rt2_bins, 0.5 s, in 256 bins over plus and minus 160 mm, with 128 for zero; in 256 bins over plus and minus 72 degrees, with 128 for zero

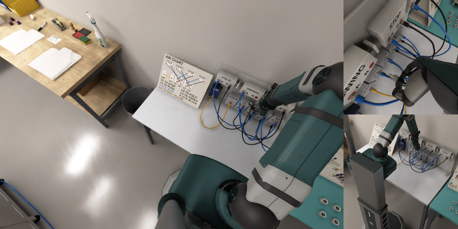R 595 15 1083, 31 58 -76, -7 -78 -63, 1, tips 20 35 106, 18 58 108, 7 45 62. Base. Camera -6 204 1846, 38 22 -90, 50 -86 0

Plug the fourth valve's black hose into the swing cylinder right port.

0 152 127 122 128 128 127 255 128 126 130 127 130 129 128 128 128 128 128 128
